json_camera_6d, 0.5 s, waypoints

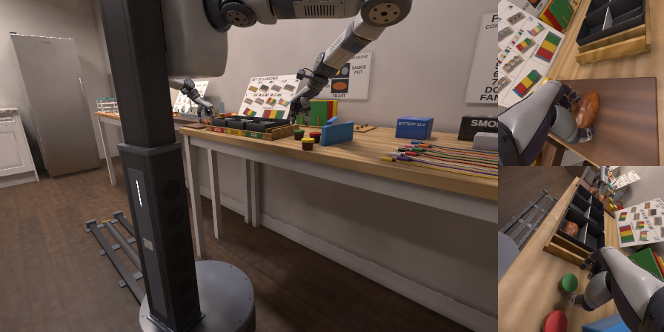R 198 -174 989, 3 95 30, -55 -24 80, 36, tips 15 12 124, 15 81 125, 6 43 74, -10 40 66, -21 39 60. L -246 -263 1479, 3 95 30, -99 -1 12, 34, tips 15 -12 124, 15 -80 125, 6 -44 65, -10 -41 58, -22 -41 53. Base. Camera 1069, -4 -95 -30
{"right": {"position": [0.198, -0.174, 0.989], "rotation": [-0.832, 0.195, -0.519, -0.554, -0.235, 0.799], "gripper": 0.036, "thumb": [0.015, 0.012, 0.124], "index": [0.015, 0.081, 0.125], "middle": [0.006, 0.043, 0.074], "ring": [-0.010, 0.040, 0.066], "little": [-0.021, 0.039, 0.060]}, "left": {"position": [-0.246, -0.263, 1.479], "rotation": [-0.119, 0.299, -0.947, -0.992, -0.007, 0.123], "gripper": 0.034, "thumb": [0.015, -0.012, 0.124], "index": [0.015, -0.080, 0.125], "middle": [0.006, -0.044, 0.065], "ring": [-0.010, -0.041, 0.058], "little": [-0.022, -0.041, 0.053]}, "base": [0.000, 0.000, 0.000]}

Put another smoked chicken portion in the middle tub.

{"right": {"position": [0.198, -0.175, 0.990], "rotation": [-0.832, 0.195, -0.519, -0.554, -0.234, 0.799], "gripper": 0.036, "thumb": [0.015, 0.012, 0.124], "index": [0.015, 0.081, 0.125], "middle": [0.006, 0.044, 0.074], "ring": [-0.010, 0.040, 0.066], "little": [-0.021, 0.039, 0.059]}, "left": {"position": [-0.233, -0.285, 1.452], "rotation": [-0.111, 0.298, -0.948, -0.993, -0.008, 0.114], "gripper": 0.020, "thumb": [0.017, -0.029, 0.122], "index": [0.017, -0.062, 0.123], "middle": [0.006, -0.045, 0.063], "ring": [-0.010, -0.043, 0.056], "little": [-0.021, -0.041, 0.052]}, "base": [0.000, 0.000, 0.000]}
